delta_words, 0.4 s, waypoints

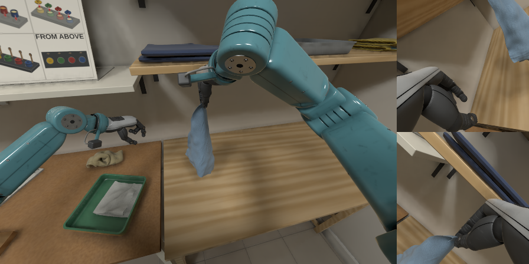R 15 173 362, -6 96 26, -21 -27 94, 0, tips 12 43 125, 16 52 126, 6 45 63. L -242 350 407, 16 96 22, -59 27 -76, 15, tips 15 -26 124, 15 -68 125, 6 -44 74. Base. Head -12 38. Camera 616, 0 62 79, 100 0 0

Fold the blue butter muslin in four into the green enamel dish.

R up 6 away 1 tipnear 1t507532484i507466482m500500500 L up 6 away 1 tipnear 1 open 1t500500500i500500500m500500500 B500500500 E499500
